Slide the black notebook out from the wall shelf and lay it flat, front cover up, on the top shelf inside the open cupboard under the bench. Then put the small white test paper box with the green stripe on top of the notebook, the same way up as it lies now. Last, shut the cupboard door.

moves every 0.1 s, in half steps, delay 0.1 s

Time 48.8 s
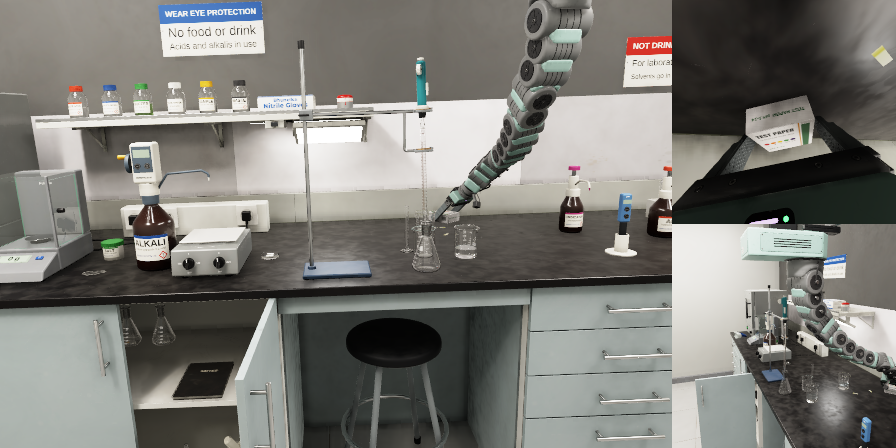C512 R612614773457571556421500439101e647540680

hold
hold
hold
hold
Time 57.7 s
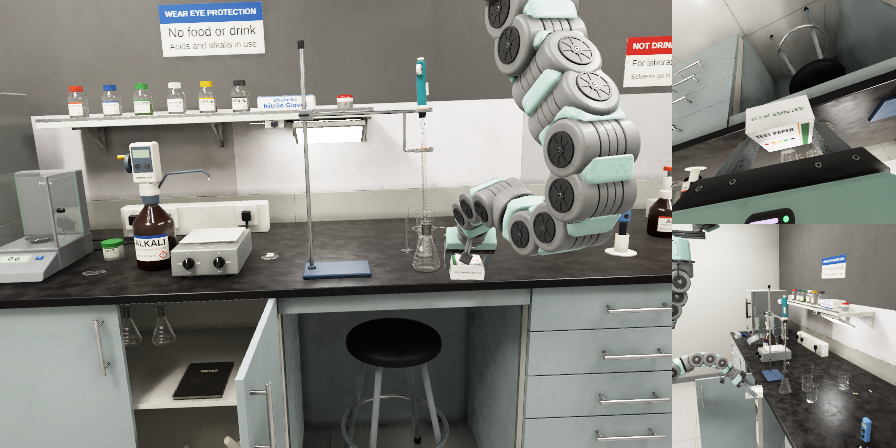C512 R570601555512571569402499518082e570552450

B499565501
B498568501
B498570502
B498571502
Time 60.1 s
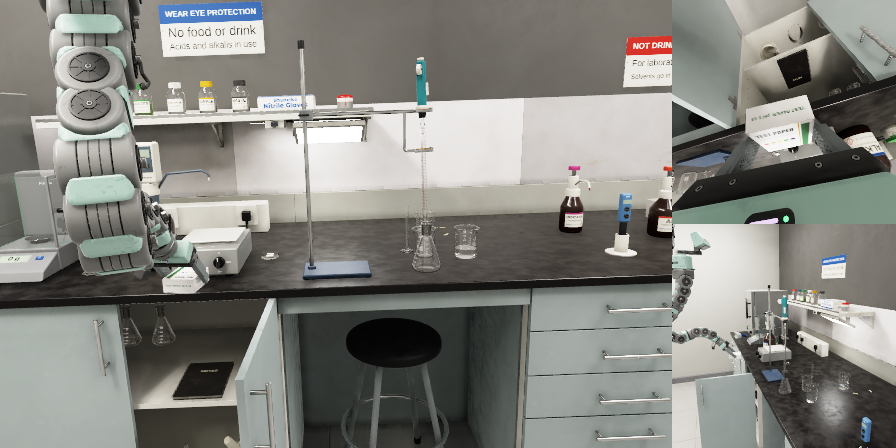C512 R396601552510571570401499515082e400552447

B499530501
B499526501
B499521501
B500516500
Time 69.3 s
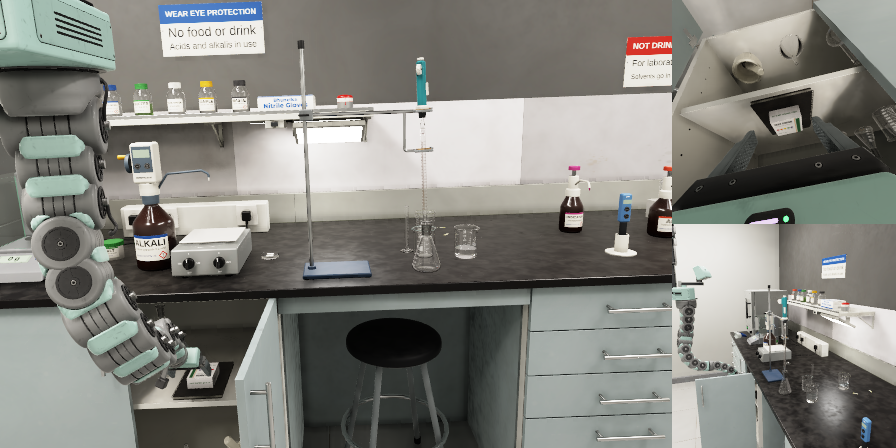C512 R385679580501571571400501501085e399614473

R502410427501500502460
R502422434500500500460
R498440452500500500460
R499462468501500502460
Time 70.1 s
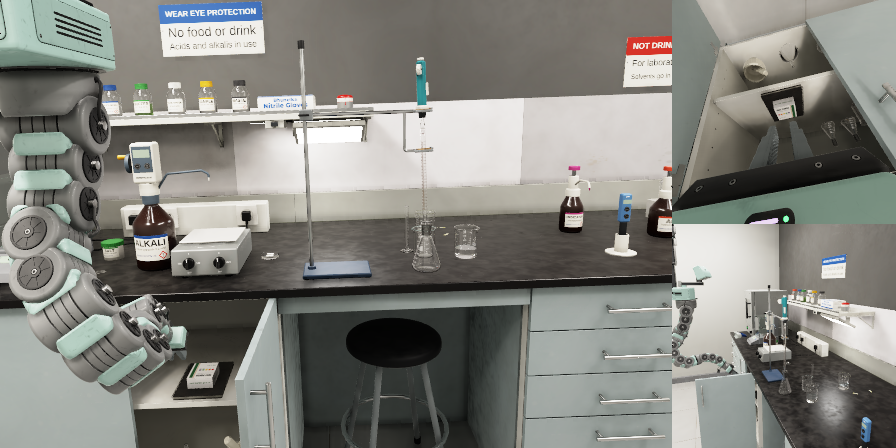C512 R385658561501571570400500501013e403604457

hold
hold
R501498502e507494502
R500492500e507488502
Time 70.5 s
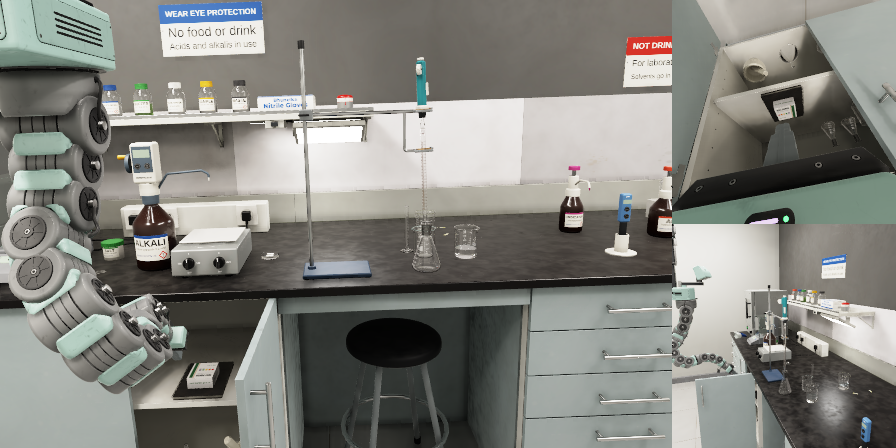C512 R385658561501571570400500501000e404604457

R500482500e503480501
R500472500e499472498
R501464502e500464500
R500456500e502458499
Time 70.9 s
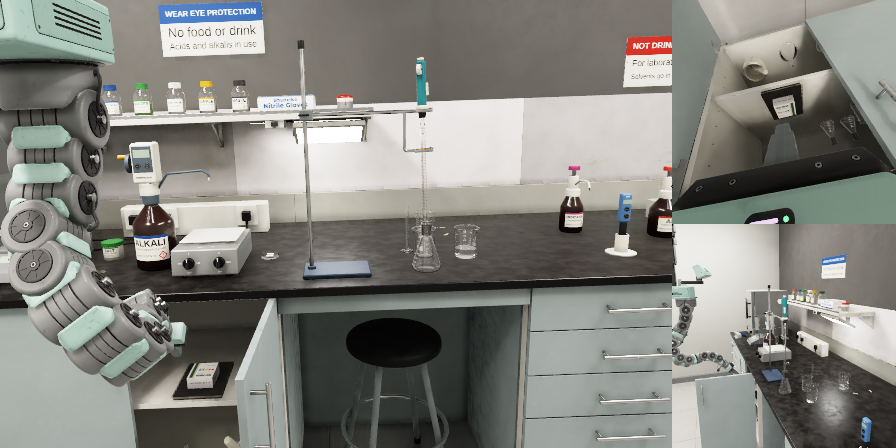C512 R385653561501571571400500501000e404598457

R500448500e502454499
R500452500e500456500
R500458500e500458500
R500462500e500460500
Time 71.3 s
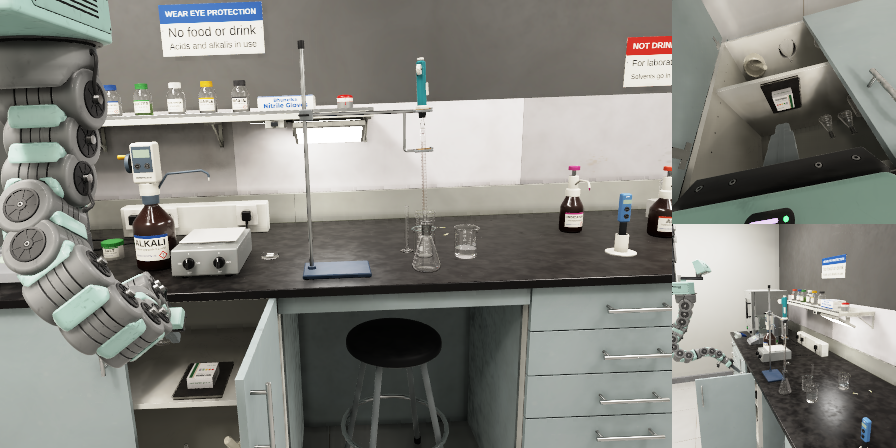C512 R385643561501571570400500501000e404589457

R500460500e500460500
R500460500e500460500
R500458500e499458498
R500458500e499458498
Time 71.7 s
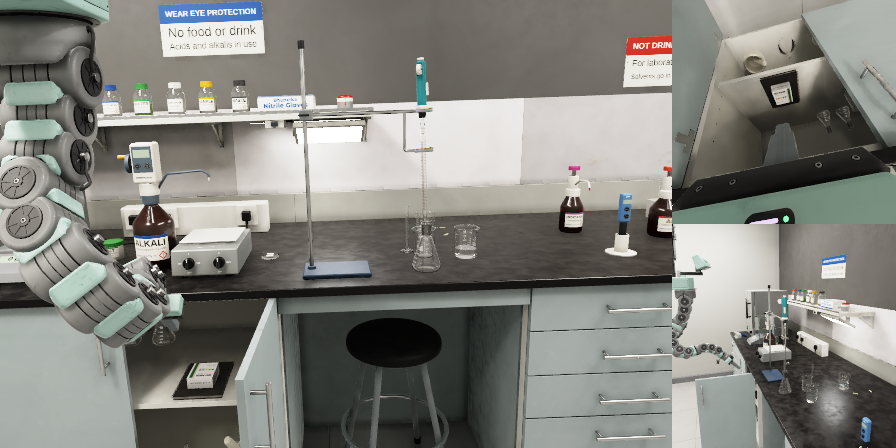C512 R385635561501571570400500501000e404580457

R500456500e500458500
R500460500e500458500
R500458500e500456500
R500454500e500454500
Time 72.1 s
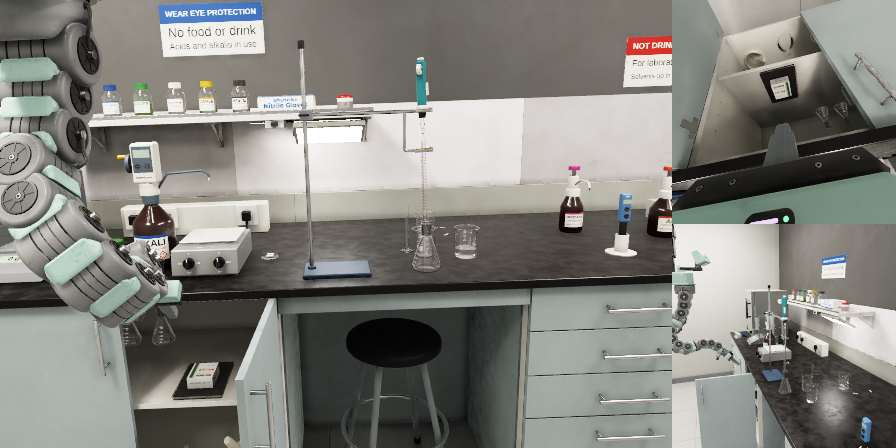C512 R385626561501571570400500501000e404571457

R500456500e500456500
R500458500e500458500
R500458500e500458500
R500456500e500458500
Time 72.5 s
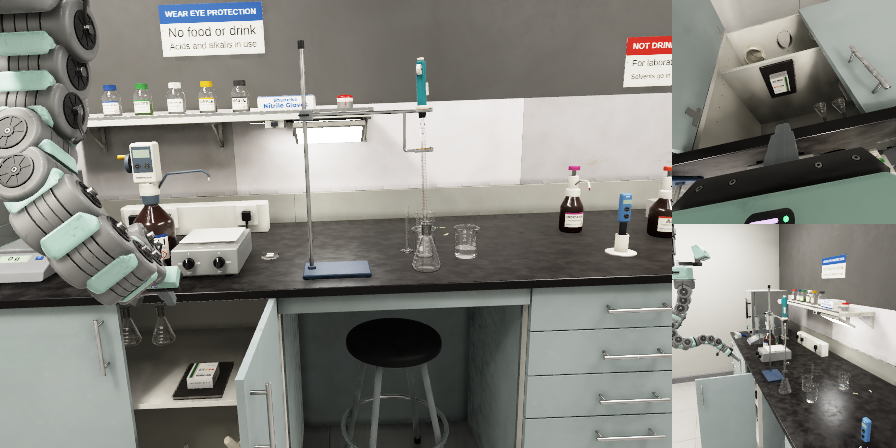C512 R385616561501571570400500501000e404562457

R500460500e500460500
R500462500e500460500
R500460500e500458500
R500458500e500458500
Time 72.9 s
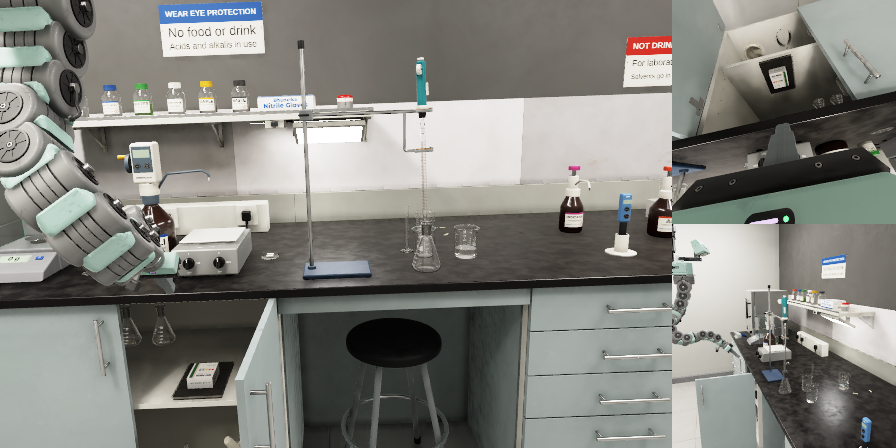C512 R385608561501571570400500501000e404553457

R500458500e500458500
R500458500e500458500
R500460500e500458500
R500464500e499462498
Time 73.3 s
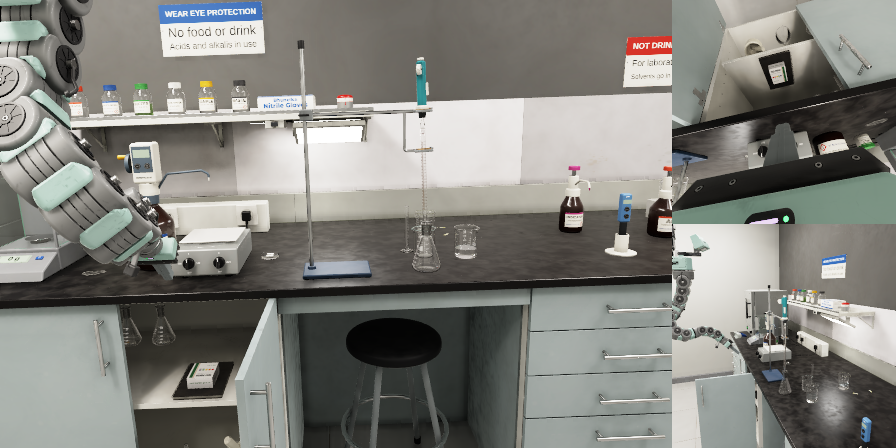C512 R385599561501571570400500501000e405544457

R500474500e497468499
R500484500e499478498
R500492500
hold
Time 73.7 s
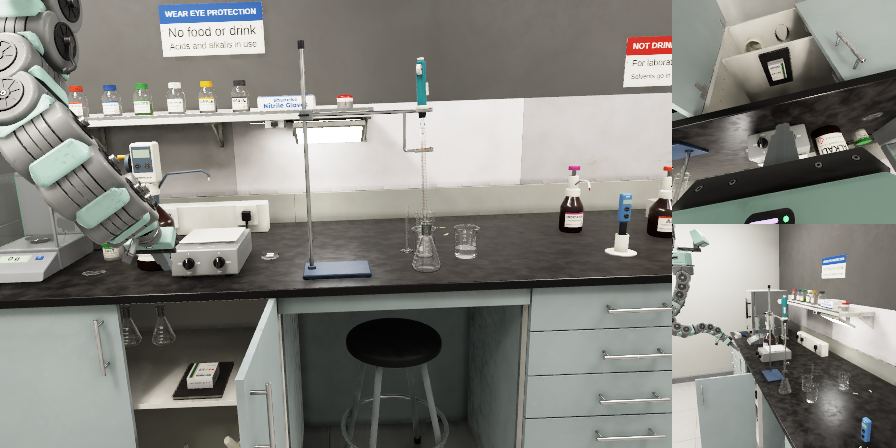C512 R385594561501571570400500501000e404540457

hold
hold
R509504488496498499500
R523510475491496499500
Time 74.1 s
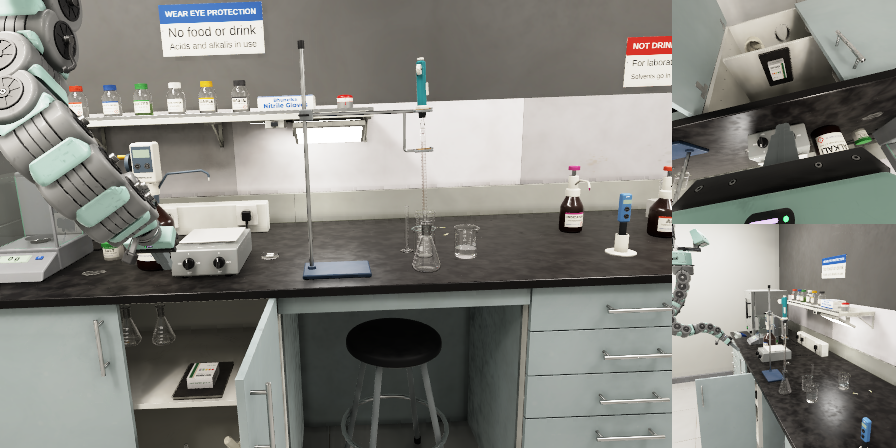C512 R385594561500572570400500500000e405539457

R543520455484494497500
R559528434475492496500e546448479
R573534419469492496500e530458470
R579536412467490497500e512478468
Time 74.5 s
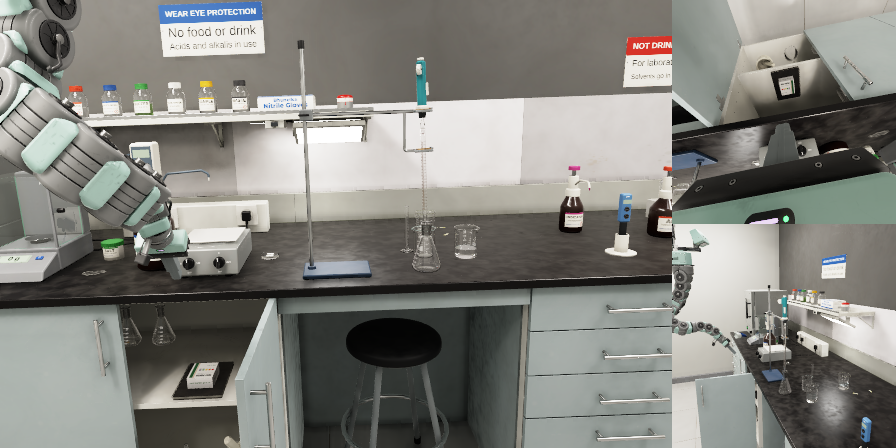C512 R397600548499582557400502495000e413531453

R583536406464490496500e496496470
R586536403464488496500e496504478
R586538401463488496500e505506490
R589538400462488495500e522502501
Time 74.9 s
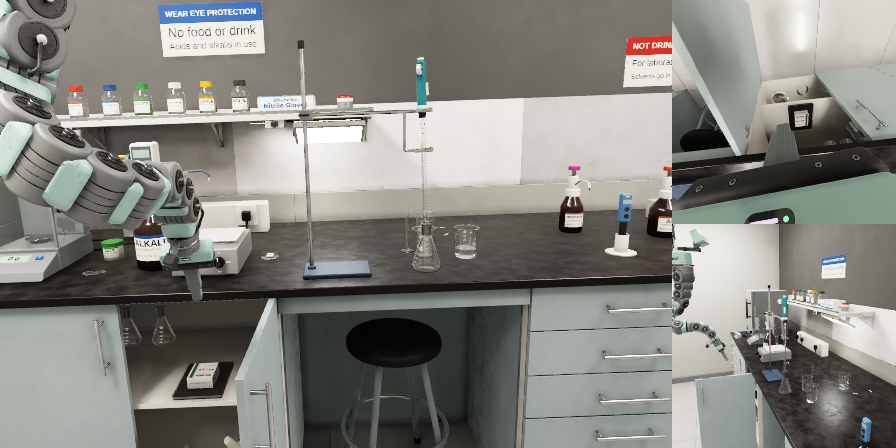C512 R415608527497594535401502486000e413530447

R592536401462488495500e535498509
R594538400462488495500e532506512
R594532413464490496500e538504518
R599526426470492494500
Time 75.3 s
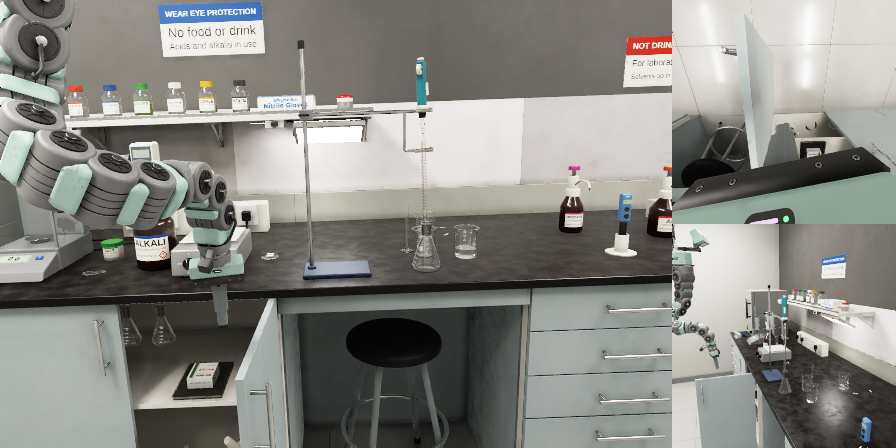C512 R434615507498599511402500478000e420530448

R609516448479494495500
R612514468487496498500
R602520489
R578536498
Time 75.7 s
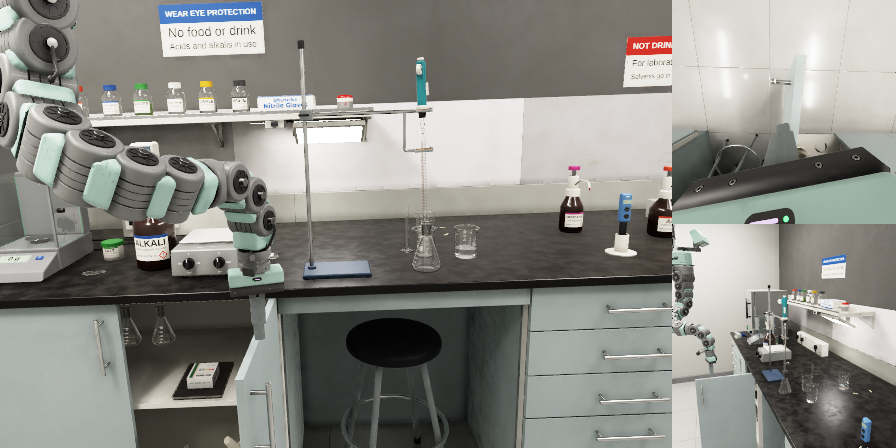C512 R456619499498600501403499475000e431529452

R547562500499500496500
R520582503
R489588500
R473578501
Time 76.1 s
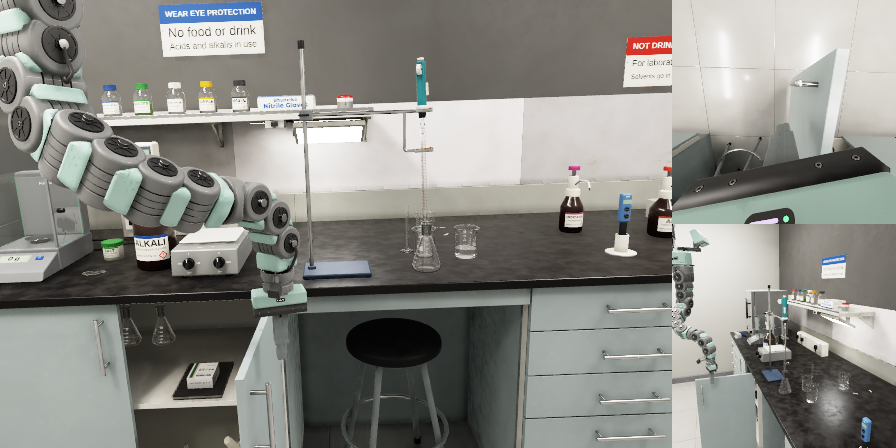C512 R462634499499600501403499475000e432537458

R456556503
R448532502
R439514503
R436506504
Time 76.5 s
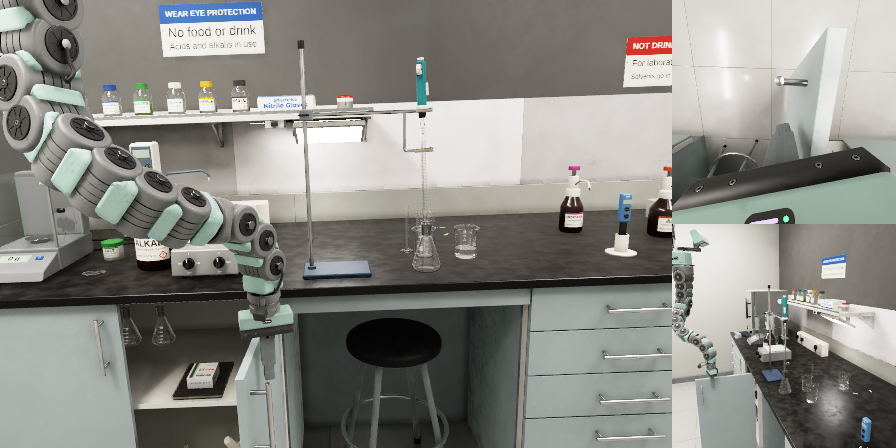C512 R452642499500600500403500475000e426542458

R426502507
R422502507
R420500514e467506491
R415502518e466506495
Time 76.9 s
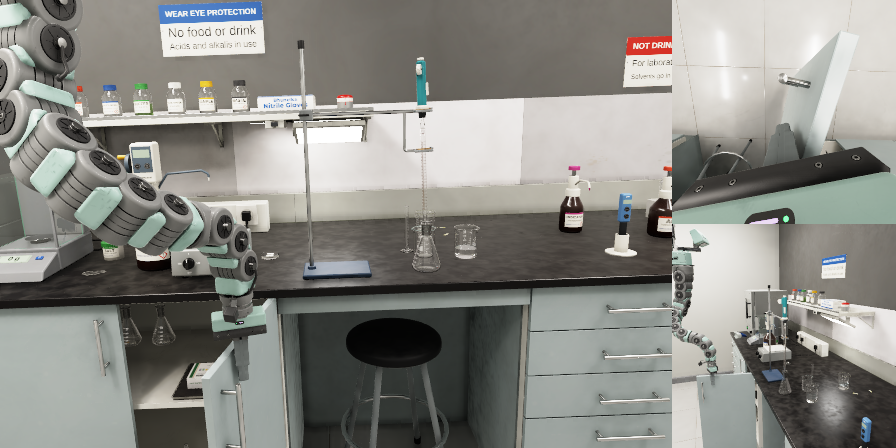C512 R436642501500600500403500475000e418544455

R410502522
R409500531
R411500536505500502500
R413500542508500504500
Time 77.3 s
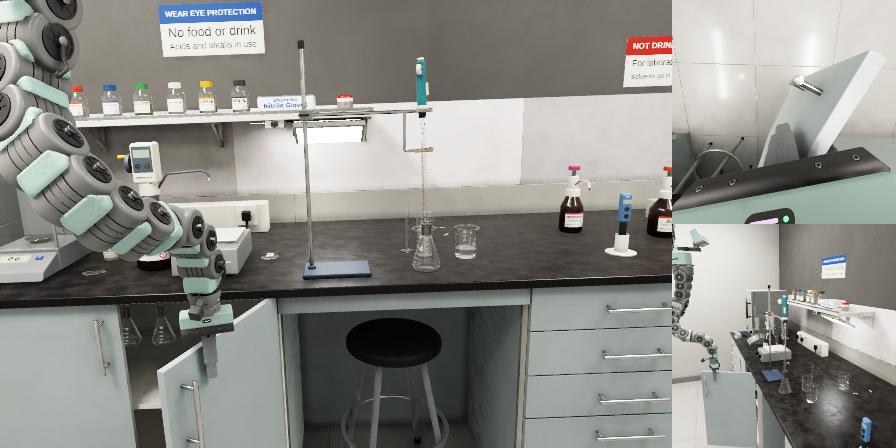C512 R417642507500600502403501475000e409547456

R413500548513500506500
R414500556522500507500
R417502564531500508500
R420500573539500509500
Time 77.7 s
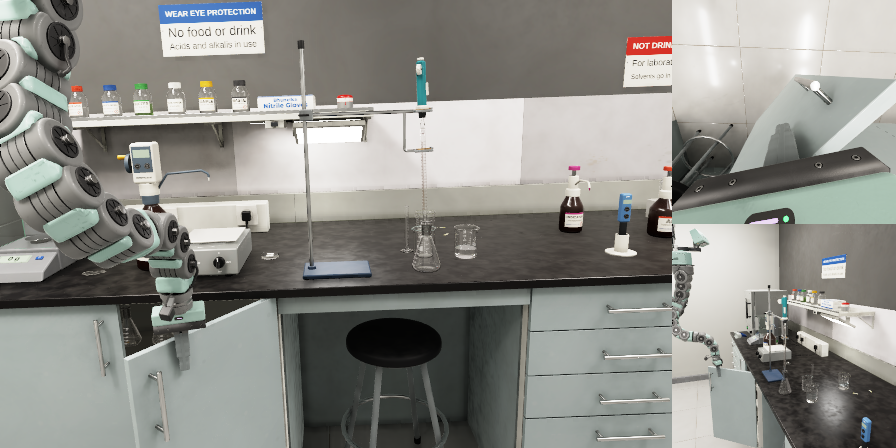C512 R399643519496599516403500475000e399551455

R423500583545498512500
R427500586550498514500
R436500589550500514500
R441498591549500512500
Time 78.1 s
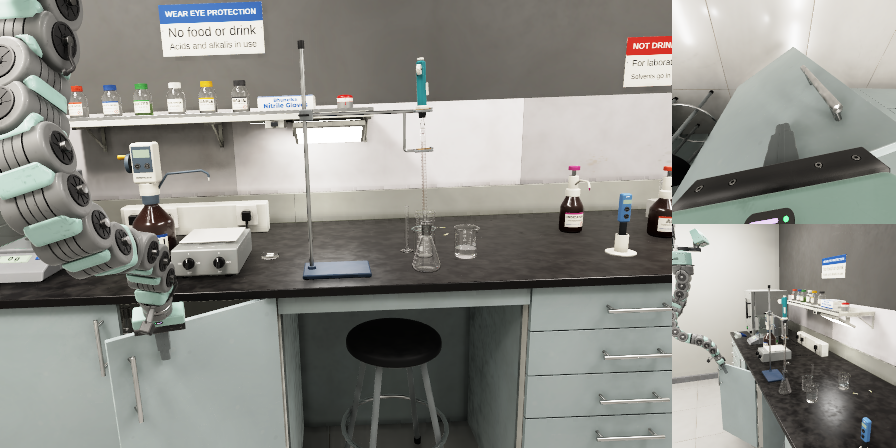C512 R384643536487588546403500474000e393555452

R448500593545502512500
R453500593542502510500
R463498587532506507500
R473498578525510504500
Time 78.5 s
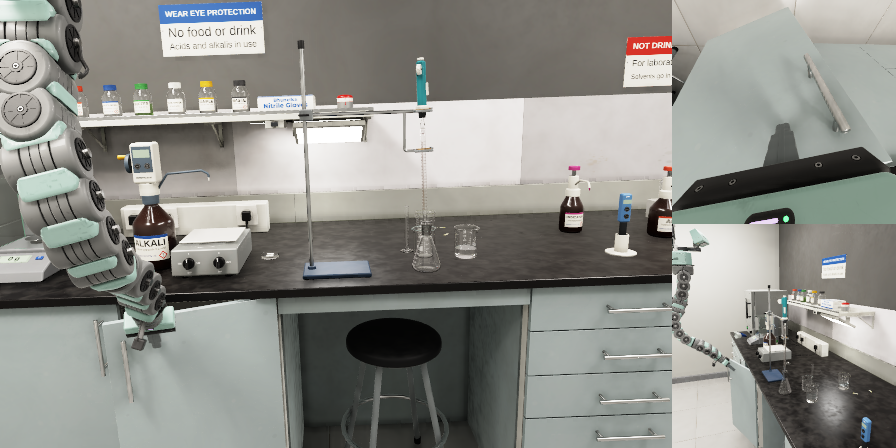C512 R374643555483571568403499476000e392560459

R481500566516512503500
R487500560511514500500
R493500551506518500500
R493500547502518499500
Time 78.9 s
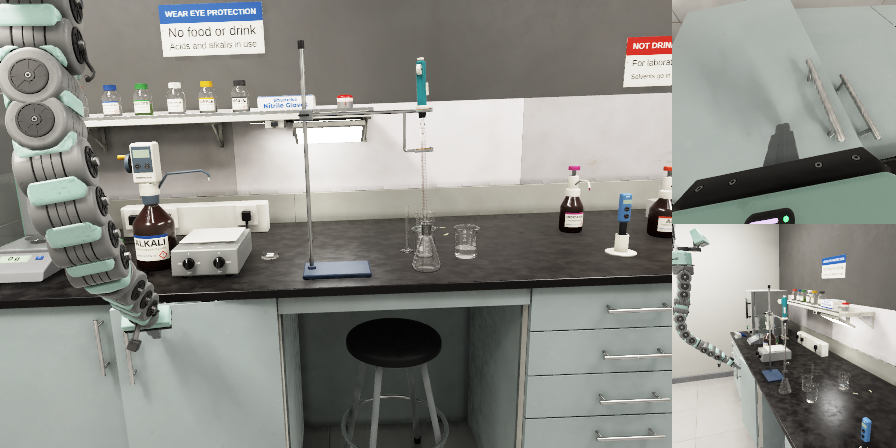C512 R370644567489564576401500486000e383563467

R495498546502516499500
R497498539500514500500
R500500530500512500500
R499500526500512500500
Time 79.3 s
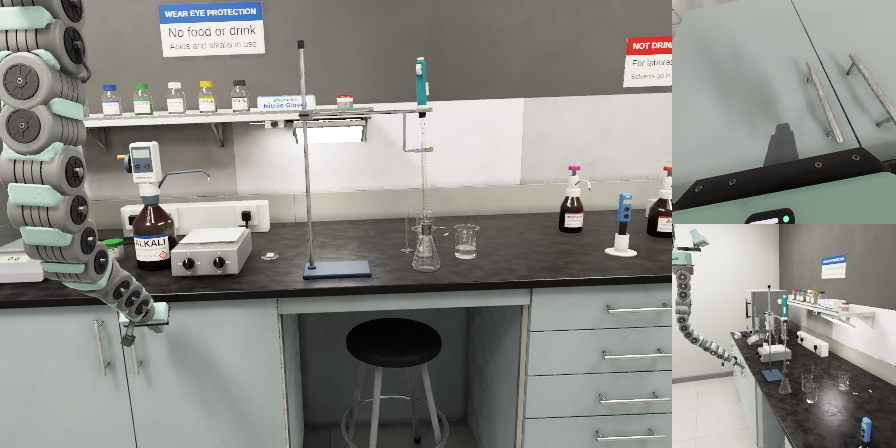C512 R369643576497564577400500496000e371563474

R500500517
R497500510498504501500
R501500504
R499500503500502500500
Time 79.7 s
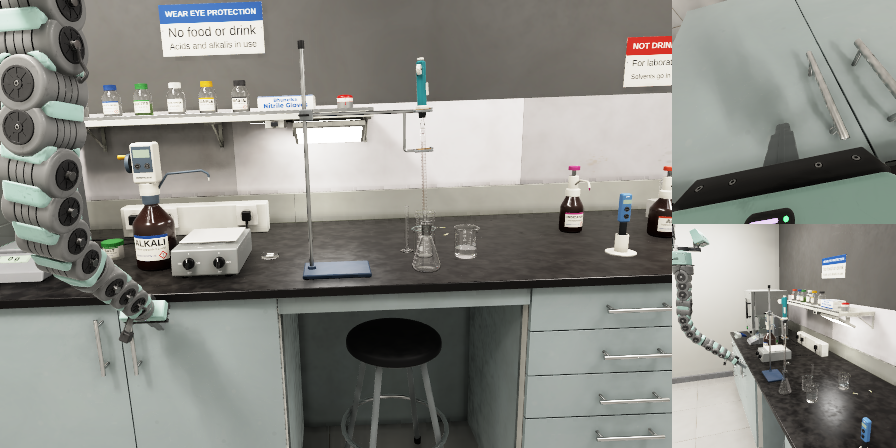C512 R369643578500564577400500500000e367562477

hold
hold
hold
R500498489500500500540
R499494479500500500540
